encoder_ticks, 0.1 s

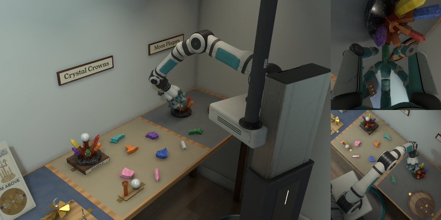R joints -17 68 68 -35 73 156, 634 35 905, -20 -63 -75, -42 -64 64, 33, tips 0 -41 147, 38 -12 147, 9 9 145, 12 -17 103, -12 -6 145. Torso joints 798. Camera -797 1010 1776, 76 -45 -47, -51 -86 1
1853,2821,2825,1654,2882,3823,33,0,-41,147,38,-12,147,9,9,145,12,-17,103,-12,-6,145,798

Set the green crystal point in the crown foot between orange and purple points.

1855,2831,2814,1654,2882,3821,18,0,-41,147,39,-13,147,0,0,138,12,-17,104,-2,0,139,798
